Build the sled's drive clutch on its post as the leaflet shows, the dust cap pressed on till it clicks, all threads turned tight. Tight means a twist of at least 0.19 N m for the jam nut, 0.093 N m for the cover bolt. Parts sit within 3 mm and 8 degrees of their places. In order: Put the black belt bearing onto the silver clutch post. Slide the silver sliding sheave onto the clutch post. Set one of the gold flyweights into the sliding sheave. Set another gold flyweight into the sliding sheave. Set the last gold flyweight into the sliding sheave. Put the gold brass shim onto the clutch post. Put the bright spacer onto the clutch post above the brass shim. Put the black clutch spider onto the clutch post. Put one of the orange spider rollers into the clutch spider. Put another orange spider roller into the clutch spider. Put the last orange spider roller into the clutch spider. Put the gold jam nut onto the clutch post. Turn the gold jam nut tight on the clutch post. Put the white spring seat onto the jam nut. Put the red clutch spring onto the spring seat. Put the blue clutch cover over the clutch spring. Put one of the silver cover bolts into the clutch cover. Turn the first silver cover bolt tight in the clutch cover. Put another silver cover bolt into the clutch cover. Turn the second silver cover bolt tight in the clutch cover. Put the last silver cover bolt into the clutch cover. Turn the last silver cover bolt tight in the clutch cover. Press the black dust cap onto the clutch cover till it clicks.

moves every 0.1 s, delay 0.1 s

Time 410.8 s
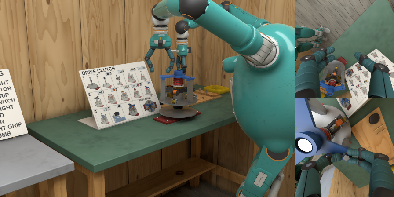C515 R546597731501600500487500599015t500483629i512516630m488515630e607518767 L514574633500600500400500508049t500534645i512467647m488467646e539508563

Rm500506500
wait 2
Ri500501501m500505500
hold
Rt500500501i500501501m500506500
R500498503
R500490502
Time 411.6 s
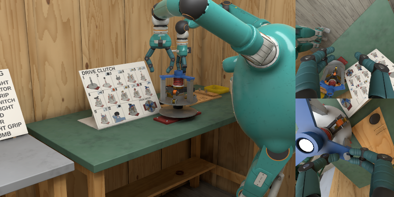C515 R546597730501600499487501599021t500480629i512518630m488517631e607518767 L514574633500600500400500508049t500534645i512467647m488467646e539508563

R501481502t500500501
R504475511500499501500t500501500m500505498
R511482520500497501500m500500499
R518499533500490500500m500497500e526501514
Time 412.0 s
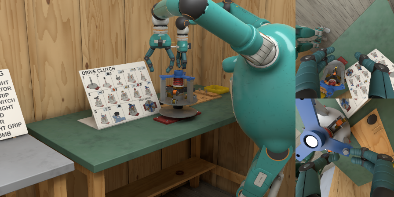C515 R547589734500600499486501599023t500480630i512519631m488522630e613516769 L514574633500600500400500508049t500534645i512467647m488467646e539507563

R523511543500482499500e532507518
R526520548500473499500e535513520
R527524550500466500500e536517519
R527526550500463500500m500499500e535517516
